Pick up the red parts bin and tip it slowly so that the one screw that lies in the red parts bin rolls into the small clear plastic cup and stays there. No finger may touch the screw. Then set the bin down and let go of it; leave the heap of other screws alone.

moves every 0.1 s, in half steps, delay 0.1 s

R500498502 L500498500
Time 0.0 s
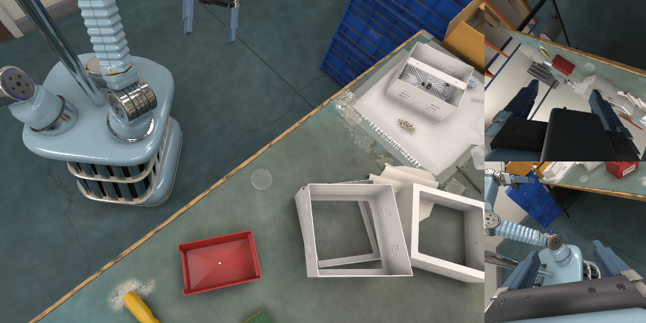C567 R355619316581550530513535407094e291608374 L485619377497551414590539521094e410611421

L501500496501502496500
L504502487500506490500
L509504470502514475500
L514508453503522461500
L519512436505530450500
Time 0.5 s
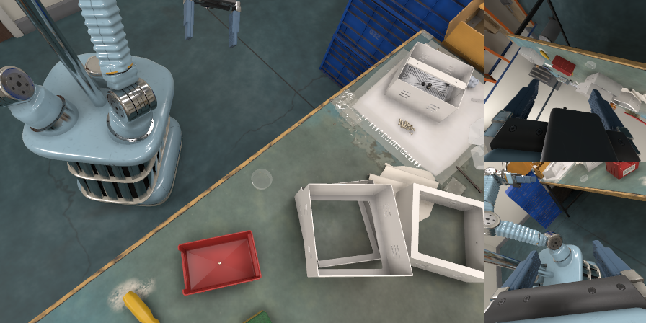C567 R355619316581550530513535407094e291608375 L486620372498553415596526514094e411612421

L521514425507532446500
L524512419506534442500
L524512419506536442500
L524510417506538442500
L524510417506538444500
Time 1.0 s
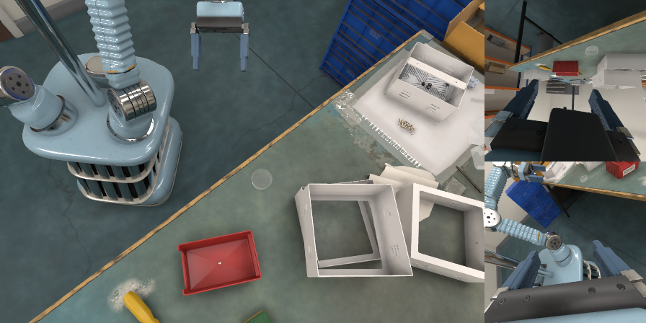C567 R355619316581550530513535407094e291608375 L492624353499558419597481486094e418611421

L525510414506538444500
L525510414506538444500
L525510414506538444500
L525510414507538446500
L525510414507540446500
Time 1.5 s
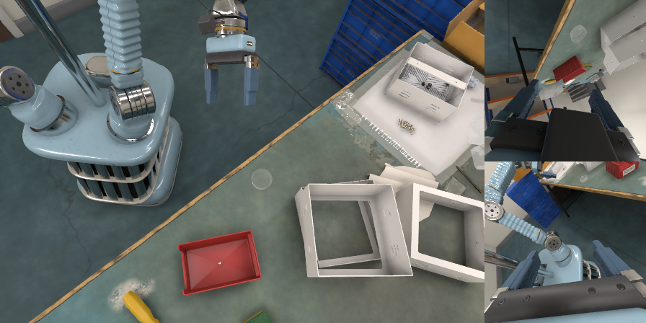C567 R355619316581550530513535407094e291608375 L498627333502563423570444456094e430610417

L525510414509540446500
L525510414509542446500
L524510417509542448500
L524510419509544450500
L524510419509544450500
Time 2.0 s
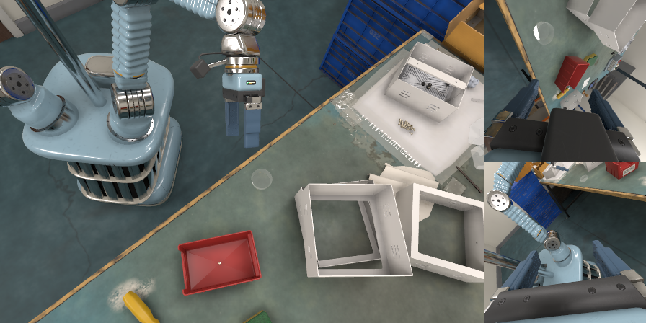C567 R355619316581550530513535407094e291608375 L504630313503568427523428434094e442608405

L525512421509544450500
L523514423509544450500
L519514425509546450500
L520514429509546450500
R498496502 L519516434509548450500
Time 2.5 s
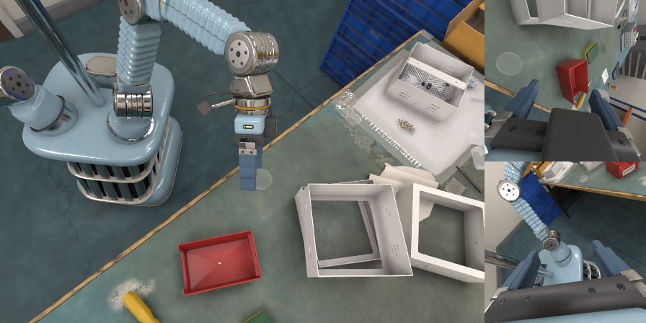C567 R355619316581550530513535407094e291608375 L509634295505573431469436430094e450608389

L519518436510548452492
L515520438510550454500
L516522442512548453476
L513524449512550453500
L512526453512550453478
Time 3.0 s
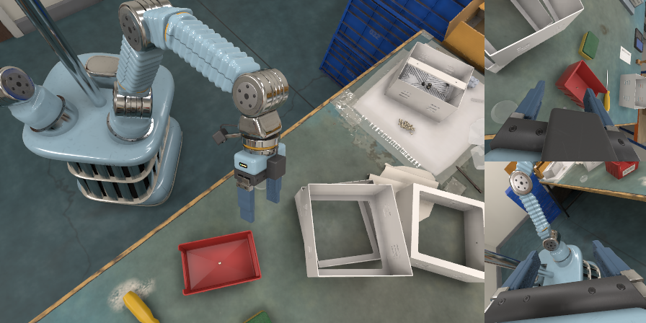C567 R355619316581550530513535407094e291608375 L514640280507577436424463447068e453610373

L509526460510550456500
L508526464511548457489
L505522473510540466500
L503516483508528476500
L501508492504516487500
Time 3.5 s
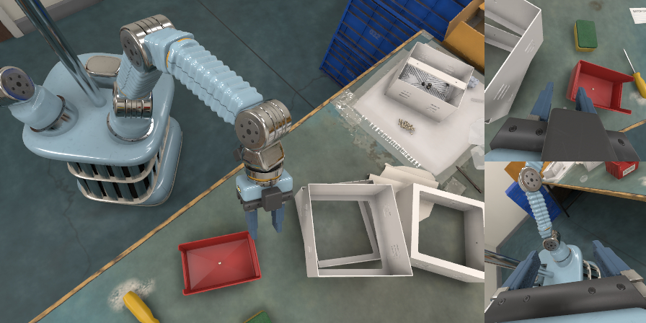C567 R355619316581550530513535407094e291608375 L516646272509580441403493476043e455613363

L500500498501506494500
hold
hold
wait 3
L497494505
L497492505
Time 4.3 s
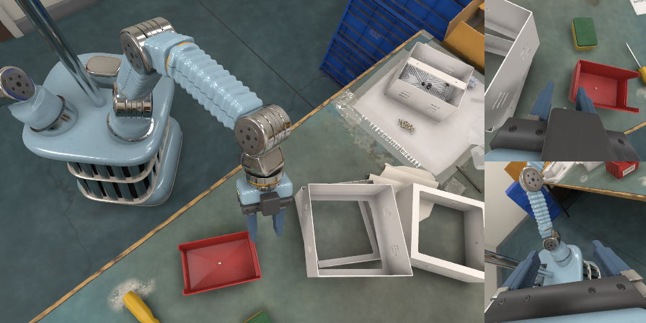C567 R355619316581550530513535407094e291608375 L516647272510580441402496479043e455613363

hold
hold
hold
L484508493500502500495
L471522483500504500500
L468542467
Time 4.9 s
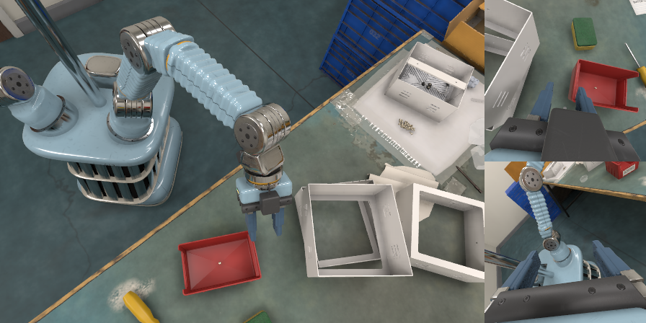C567 R355619316581550530513535407094e291608375 L514648271509580441402496479038e454612364

L478554457500504500500
L492560453
L499554460
L503540471
L502526479
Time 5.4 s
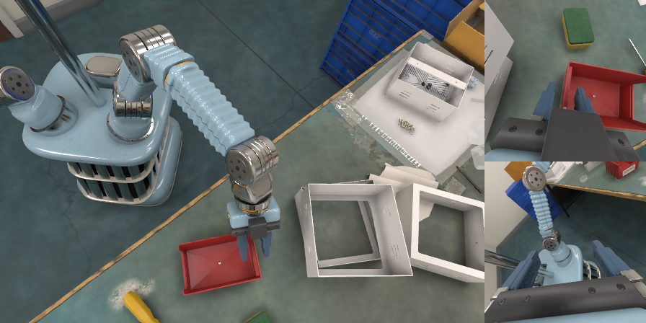C567 R355619316581550530513535407094e291608375 L511661262508580441402496482038e455615357

L500512490
L499502496
hold
L498494502500500498462
hold
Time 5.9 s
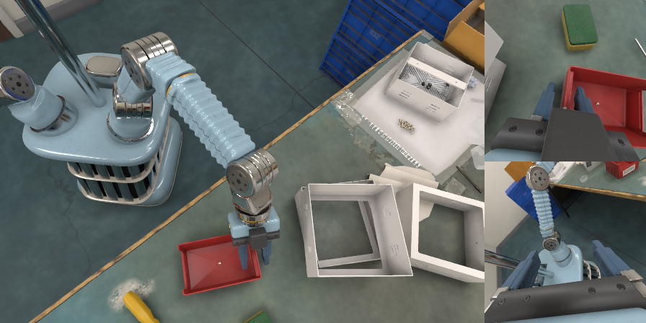C567 R355619316581550530513535407094e291608375 L512663259508580441402496482038e455615356

hold
hold
hold
hold
hold
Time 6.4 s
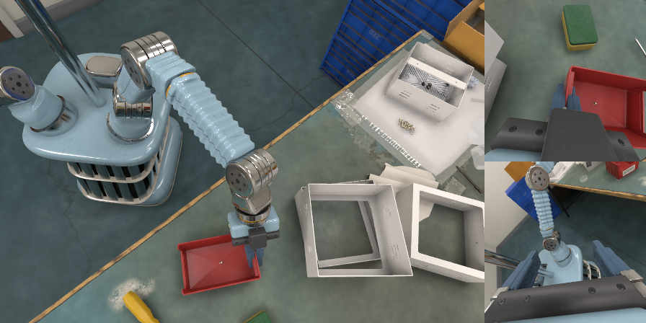C567 R355619316581550530513535407094e291608375 L512663259508580441402496481007e455615356

hold
L498478502502500498500
L499460504506500497500
L499434514515498491500
L499422527524496486500
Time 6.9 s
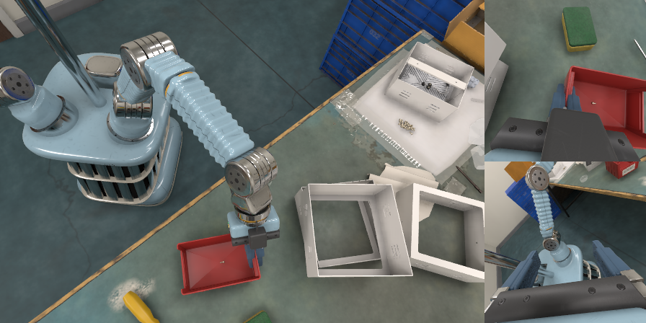C567 R355619316581550530513535407094e291608375 L512659260509581443402498481007e455615355

L498418537529494481500
L498426545531494478500
L497436551533494478500
L498442555533494480500
L499448561533494480500
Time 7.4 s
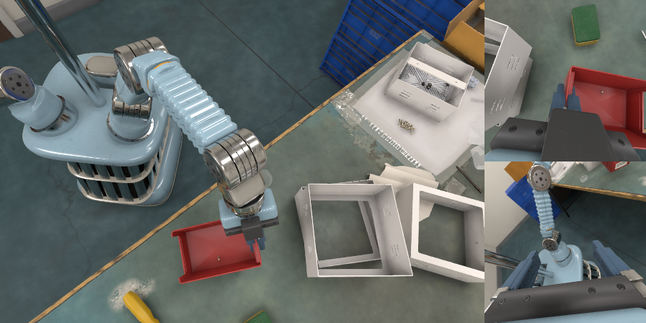C567 R355619316581550530513535407094e291608375 L511643269525590464404519480007e451615351

L501452565533494480500
L502456569533494478500
L506460568535494480500
L512462569535494480500
L518466568535494478500
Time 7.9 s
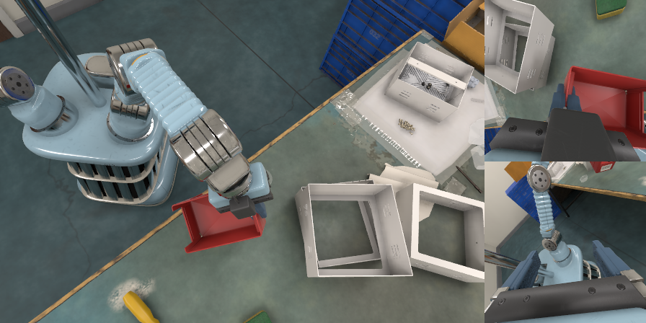C567 R355619316581550530513535407094e291608375 L512634284541591490409539484007e448614350

L526468565532494476500
L529472562530496474500
L535474559530498472500
L538476552527500471500
L541480548527500469500
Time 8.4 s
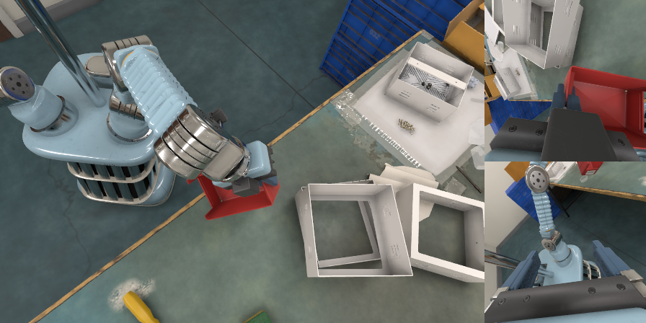C567 R355619316581550530513535407094e291608375 L519628298559580513420560493007e446612353

L540484544525500469500
L538488540523500470500
L533490535521502470500
L527494528521502472500
L524496522521502472500
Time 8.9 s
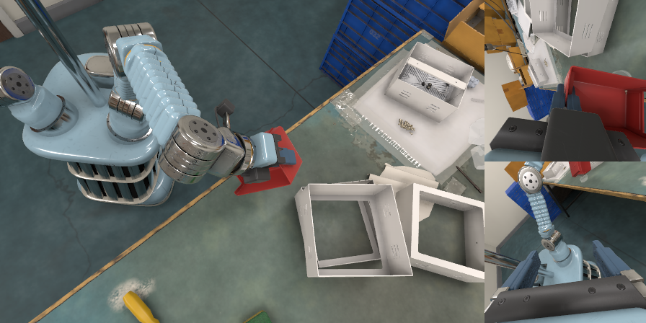C567 R355619316581550530513535407094e291608375 L528625307576559526437578507007e447610361

L518500519520500474500
L513502514520500476500
L508504511519500480500
L503506508516498485500
L501502504508498490500
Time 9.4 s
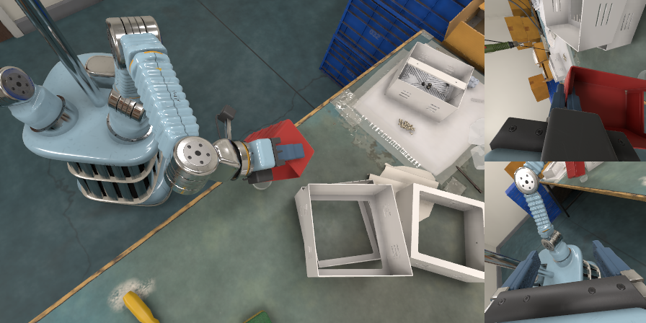C567 R355619316581550530513535407094e291608375 L532626310586539534453586521007e447610362

hold
L498496502502500500500
hold
hold
L496496499504500497500
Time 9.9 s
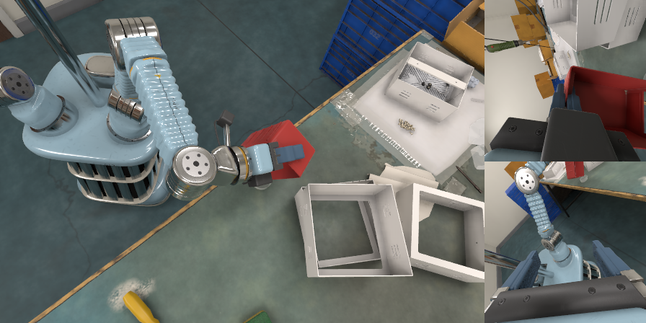C567 R355619316581550530513535407094e291608375 L532627310587535535455586523007e447610362

L495496495509500494500
L492496491514500489500
L492494489516500489500
L490492488516500489500
L490494488516500489500
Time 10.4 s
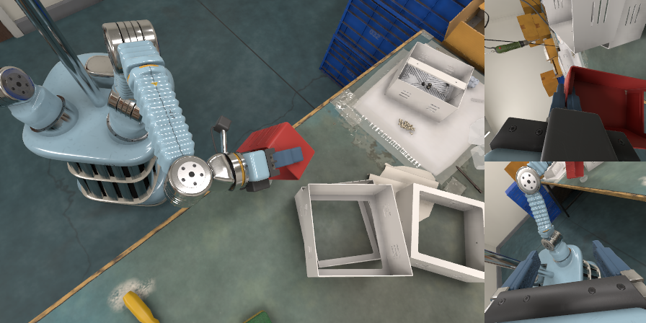C567 R355619316581550530513535407094e291608375 L531627308588527538460586531007e445610358

L490494490516500489500
L490496490514500489500
L490496490513500492500
L490498492511500492500e484504478
L493498493509500492500e486502480
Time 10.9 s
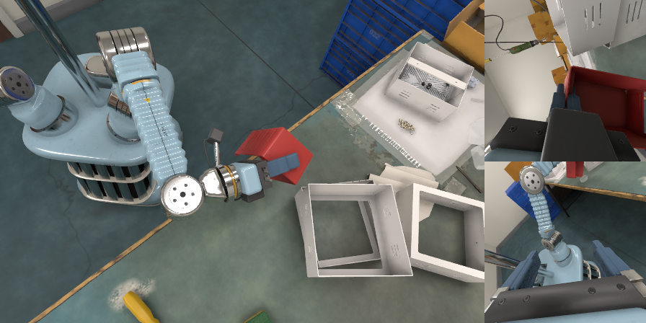C567 R355619316581550530513535407094e291608375 L529627305590515541467585541007e443611354

L493496493509500492500
L492496491509500494500
L490498492509500494500
L491498494509500494500
L491498494511500492500
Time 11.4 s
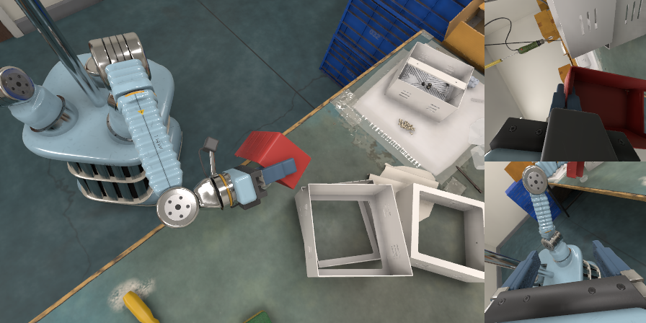C567 R355619316581550530513535407094e291608375 L528627303591508541472584547007e441612350

L493498493509500492500
L493498493509500492500
L493498493509500494500
L493498493511500494500
L492498491509500494500
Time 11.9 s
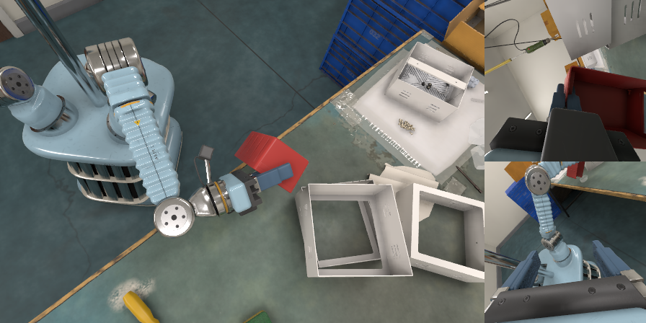C567 R355619316581550530513535407094e291608375 L526628301591499542476581553007e440613347

L490498492509500492500
L490498492509500492500
L490500492511500494500
L492500491509500494500
L492500491509500494500
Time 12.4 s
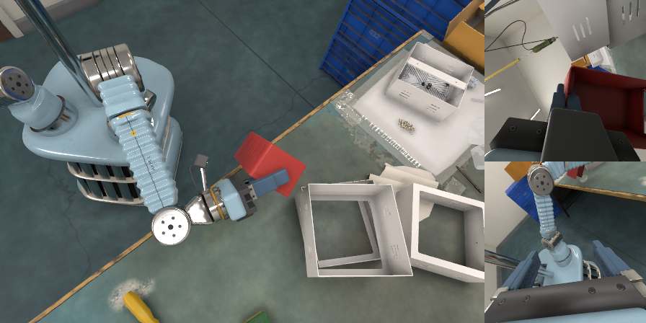C567 R355619316581550530513535407094e291608375 L524628298591492541480578560007e438614344

L492498491509500492500
L493498493509500494500
L493498497
hold
hold
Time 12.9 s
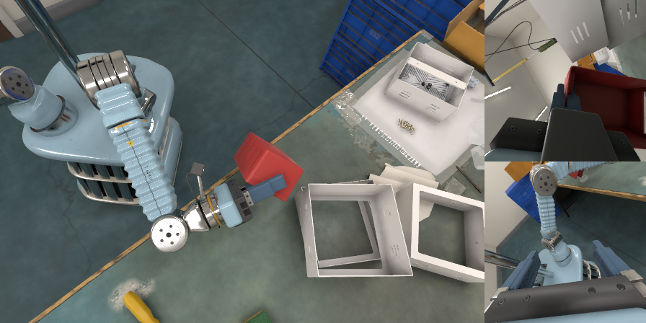C567 R355619316581550530513535407094e291608375 L523629296590486541483575564007e437615342

hold
L498496500502500498500
L495498497504500497500
L495498495507500495500
L493498493507500495500
L493498493507500493500
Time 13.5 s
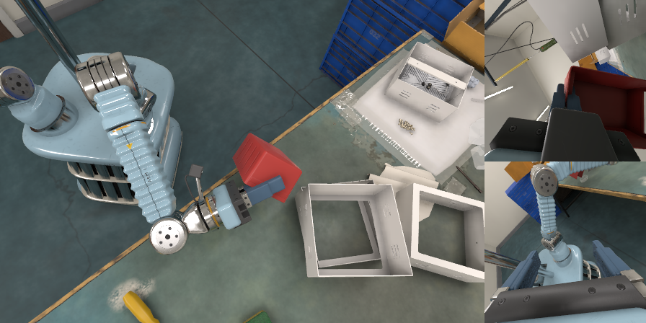C567 R355619316581550530513535407094e291608375 L522629295590483540485574566007e436615340

L492500491507500495500
L495500493507500495500
L495500495507500495500
L495498497
hold
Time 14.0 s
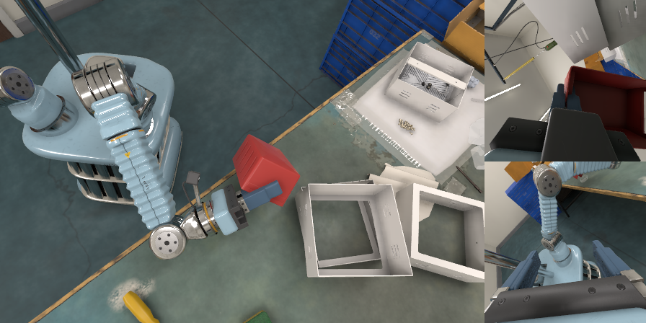C567 R355619316581550530513535407094e291608375 L521630293589477539488571570007e435617338

hold
hold
L498492502495502505500
L498486502490502512500
L496478501481502520500
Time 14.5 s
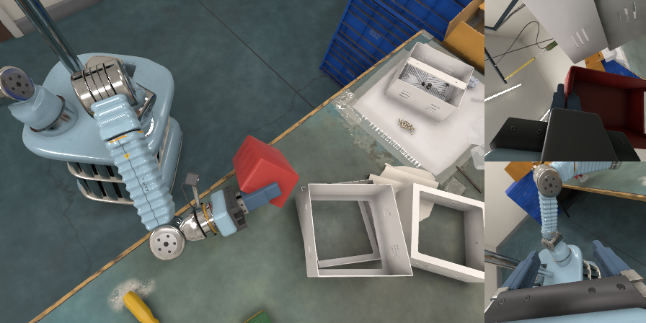C567 R355619316581550530513535407094e291608375 L521629293590480539487572568007e435616339

L496476499474502525500
L491476495468502528500
L489480494468502528500
L484484491468504528500
L482488489470504528500
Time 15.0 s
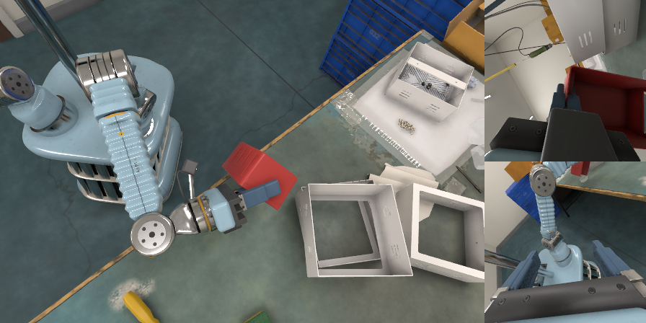C567 R355619316581550530513535407094e291608375 L519626291592510539471582550007e437614343

L481492487470504528500
L479496485471502530500
L479496483468502528500
L476492482468502528500
L478490480468502528500
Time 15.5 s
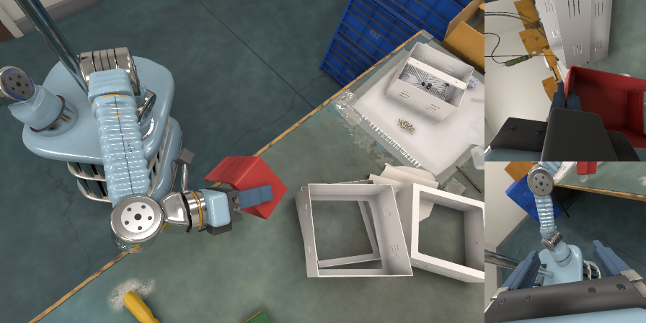C567 R355619316581550530513535407094e291608375 L514625287587539531452583529007e438614344

L478488478469504530500
L479492475469504530500
L481496475468504528500
L485502472470502528500
L487506472470502528500
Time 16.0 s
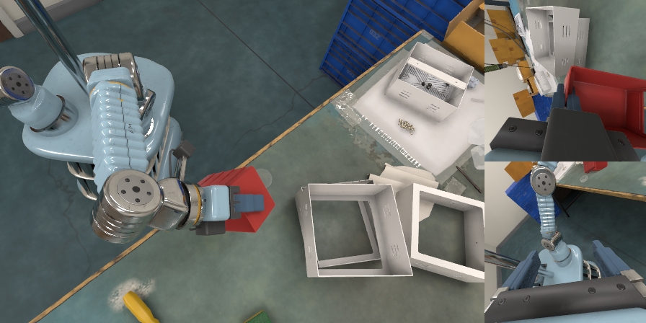C567 R355619316581550530513535407094e291608375 L510624281575564515434575510007e439615342

L491512471469504530500
L493516473469504530500
L497520472469504530500
L499522472468502528500
L503526471468502528500
